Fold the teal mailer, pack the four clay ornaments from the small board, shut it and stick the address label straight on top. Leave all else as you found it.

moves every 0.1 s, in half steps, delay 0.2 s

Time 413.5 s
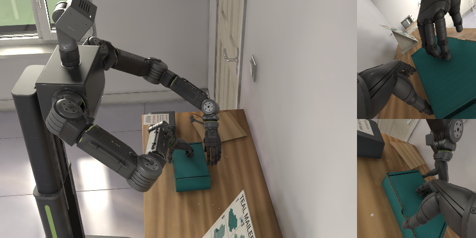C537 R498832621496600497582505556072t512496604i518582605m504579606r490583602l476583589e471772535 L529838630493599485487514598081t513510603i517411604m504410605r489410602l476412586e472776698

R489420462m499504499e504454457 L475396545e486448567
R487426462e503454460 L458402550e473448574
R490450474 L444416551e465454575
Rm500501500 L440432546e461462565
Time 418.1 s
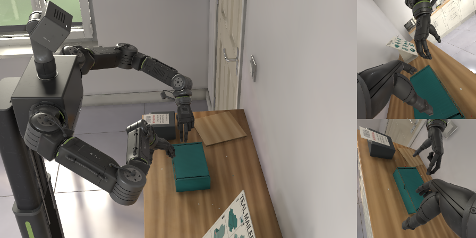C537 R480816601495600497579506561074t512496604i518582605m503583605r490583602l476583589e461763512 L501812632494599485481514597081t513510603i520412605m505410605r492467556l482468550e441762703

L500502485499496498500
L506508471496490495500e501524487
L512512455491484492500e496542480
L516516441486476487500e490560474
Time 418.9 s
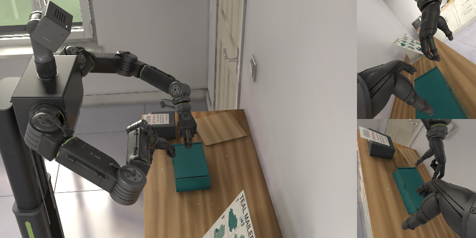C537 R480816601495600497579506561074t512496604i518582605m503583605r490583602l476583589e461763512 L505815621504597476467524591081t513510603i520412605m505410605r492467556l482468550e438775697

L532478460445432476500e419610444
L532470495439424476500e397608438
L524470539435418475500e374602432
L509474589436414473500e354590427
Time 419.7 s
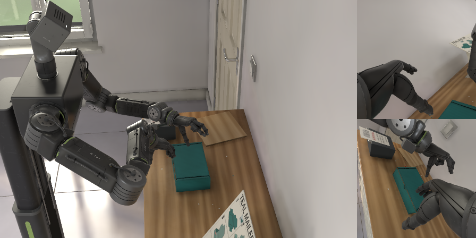C537 R480816600495600497579506561074t512496604i518582605m503583605r490583602l476583589e461763512 L515807626563560451435575508081t513510603i520412605m505410605r492466556l482468550e399806677

L347528690499436475500e319484419
L325528667513450482500e330464422
L315526639524464491500e345448426
L316522611532478501500e364436431
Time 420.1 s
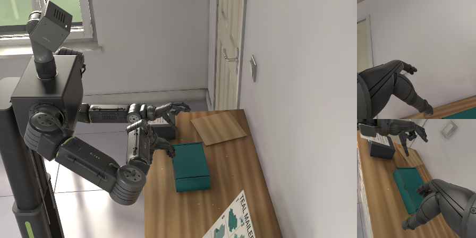C537 R480816601495600497579506561074t512496604i518582605m503583605r490583602l476583589e461763512 L494810661587544478452584476081t513510603i520412605m505410605r492466556l482468550e367805664

L326518583534488511500e382430438
L345514561532496516500e403430447
L367512543526500519500e425436455
L394508529520502519500e444446464
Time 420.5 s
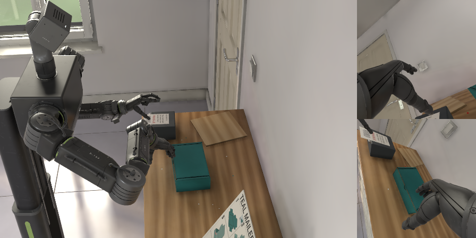C537 R480816600495600497579506561074t512496604i518582605m503583605r490583602l476583589e461763512 L463814680588547498453587486081t513510603i520412605m505410605r492466556l482468550e345793654

L422506518515504516500e461460474
L451502510509502510500
hold
hold
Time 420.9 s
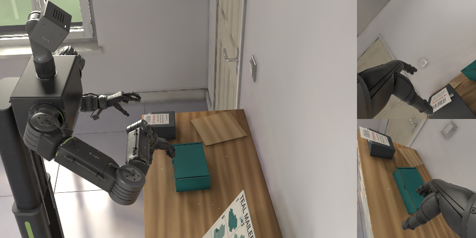C537 R480816600495600497579506561074t512496604i518582605m503583605r490583602l476583589e461763512 L445816686583556503444583497081t513510603i520412605m505410605r492466556l482468550e337785649

hold
hold
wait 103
L502512499499500498500t499493501i500503500m500503500e506506507
L506526500501500496500t499487501i500509500m500508500e513516509
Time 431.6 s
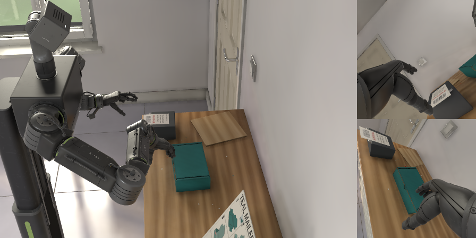C537 R480816600495600497579506561074t512496604i518582605m503583605r490583602l476583589e461763512 L443816686582557504443582497081t513510603i520412605m505410605r492466556l482468550e336784648

L510542499502500491500t500484501i500511500m500512500e526530503
L515552500501500487500t500487500i500508499m500512500e534536501
L516556499501500487500t500488500i500509499m500512500e538538503
L518556499501500487500t500486500i500512500m500512500e542540502
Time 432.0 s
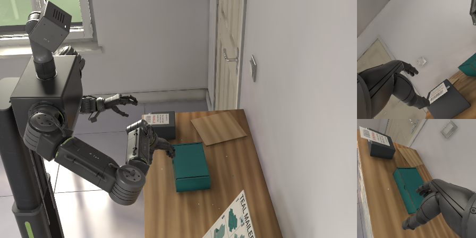C537 R480816601496600497579506561074t512496604i518582605m503583605r490583602l476583589e461763512 L445822686585553504447585498060t513495605i520424605m505422605r492466556l482468550e340789649

L521550500501500489500t500491500i500513500m500512500e542538502
L523542500500500492500i500512500m500512500
L525530501501500496500t500497500i500505500m500507500
L525518501i500505500m500505500
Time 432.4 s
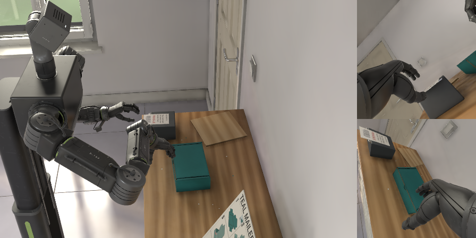C537 R480816600495600497579506561074t512496604i518582605m503583605r490583602l476583589e461763512 L449831686588547504453588498034t513483604i520438605m505436605r492466556l482468550e348795649

L523510500t500497500m500503500
L521506500500500500500i500502500e512508513
L521504500t501488497i499506499m500507498r500500498l500499498e511506518
L521502500t500498500i500501500m500501500r500499500l500500499e509506518
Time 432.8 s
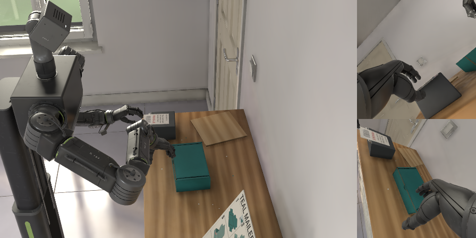C537 R480816600495600497579506561074t512496604i518582605m503583605r490583602l476583589e461763512 L454834686589546504454589498026t513481605i520442605m505441605r492466556l482468550e352798651

L521502500i500499500e510506514
L519502501r500500501l500500501e511508509
L518502499e514508506
L518502499t500501500e514508504
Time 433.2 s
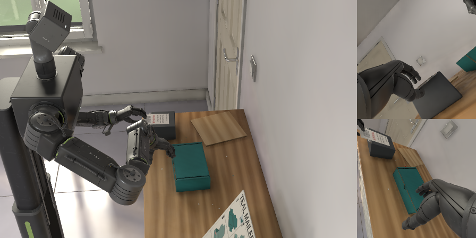C537 R480816601495600497579506561074t512496604i518582605m503583605r490583602l476583589e461763512 L458834687589546504454589498023t513478604i520443605m505443605r492466555l482467550e354799653

L512500499e509506504
Le505504503
hold
hold
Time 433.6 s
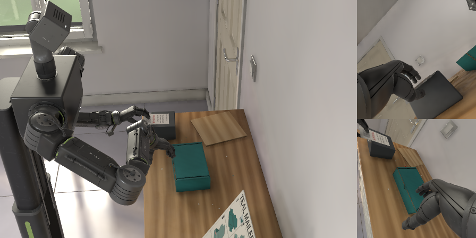C537 R480816600495600497579506561074t512496604i518582605m503583605r490583602l476583589e461763512 L460835687589546504454589498024t512479604i520442605m505443605r492466555l482467550e355801654

Lt500497500i500502500m500503500
Lt500495500i500504500m500505500
Lm500505500
Lt500496500i500504500m500505500
Lt500496500i500504500m500505500
Lt500496500i500504500m500505500
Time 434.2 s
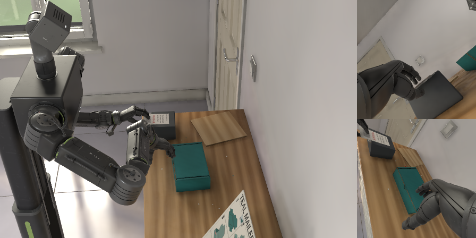C537 R480816600495600497579506561074t512496604i518582605m503583605r490583602l476583589e461763512 L460835687589546504454589498016t513474604i520446605m505447605r492466555l482467550e355801654

Lt500496500i500505500m500505500
Lt500496500i500505500m500505500
Lt500496500i500505500m500501500
Lt500496500i500505500m500500499
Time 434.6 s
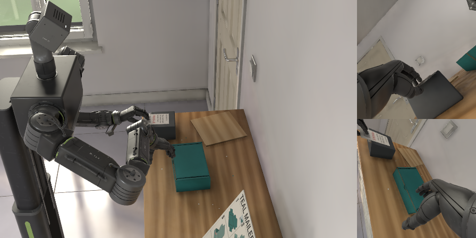C537 R480816600495600497579506561074t512496604i518582605m503583605r490583602l476583589e461763512 L460835687589546504454589498006t513470604i520451605m505452606r492466555l482467550e355801654

Lt500496500
Lt500498499i500502499m500503499
Lt501491497i499505498m500506498r500500499l501500499
L500500500t502483493i498510496m499510496r500500497l501500498
